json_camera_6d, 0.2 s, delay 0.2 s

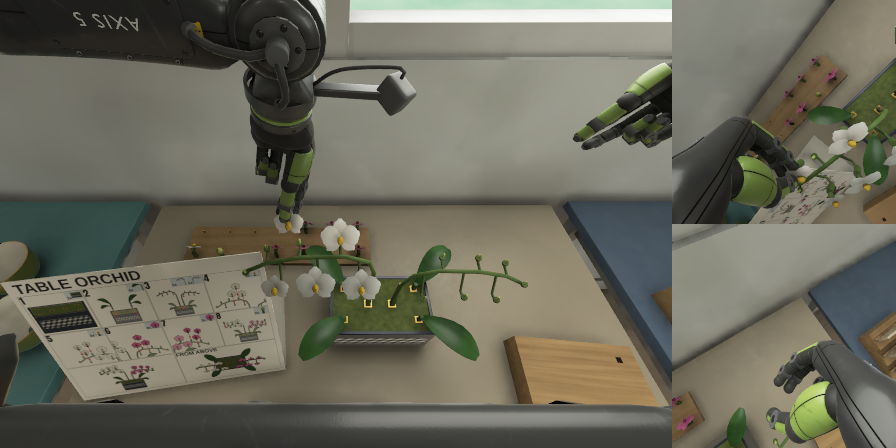R 366 -129 395, -55 50 67, 74 -7 66, 25, tips 15 27 124, 23 67 125, 6 67 125, -10 40 66, -21 39 60. L -68 -19 376, -23 88 42, -4 42 -91, 0, tips 15 -38 124, 24 -53 126, 7 -52 126, -10 -41 61, -22 -40 55. Base. Head 0 54. Camera 682, 0 -58 -81
{"right": {"position": [0.366, -0.129, 0.395], "rotation": [-0.376, -0.865, 0.333, 0.745, -0.069, 0.664], "gripper": 0.025, "thumb": [0.015, 0.027, 0.124], "index": [0.023, 0.067, 0.125], "middle": [0.006, 0.067, 0.125], "ring": [-0.010, 0.040, 0.066], "little": [-0.021, 0.039, 0.060]}, "left": {"position": [-0.068, -0.019, 0.376], "rotation": [0.971, 0.228, 0.068, -0.035, 0.421, -0.907], "gripper": 0.000, "thumb": [0.015, -0.038, 0.124], "index": [0.024, -0.053, 0.126], "middle": [0.007, -0.052, 0.126], "ring": [-0.010, -0.041, 0.061], "little": [-0.022, -0.040, 0.055]}, "base": [0.000, 0.000, 0.000], "head": [0.002, 0.948]}

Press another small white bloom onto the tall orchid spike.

{"right": {"position": [0.365, -0.130, 0.396], "rotation": [-0.376, -0.865, 0.333, 0.746, -0.069, 0.663], "gripper": 0.025, "thumb": [0.015, 0.027, 0.124], "index": [0.023, 0.067, 0.125], "middle": [0.006, 0.066, 0.125], "ring": [-0.010, 0.041, 0.066], "little": [-0.021, 0.039, 0.059]}, "left": {"position": [-0.060, -0.012, 0.378], "rotation": [0.973, 0.223, 0.062, -0.037, 0.415, -0.909], "gripper": 0.000, "thumb": [0.016, -0.043, 0.123], "index": [0.024, -0.051, 0.125], "middle": [0.006, -0.049, 0.124], "ring": [-0.010, -0.041, 0.061], "little": [-0.021, -0.039, 0.055]}, "base": [0.000, 0.000, 0.000], "head": [0.002, 0.948]}
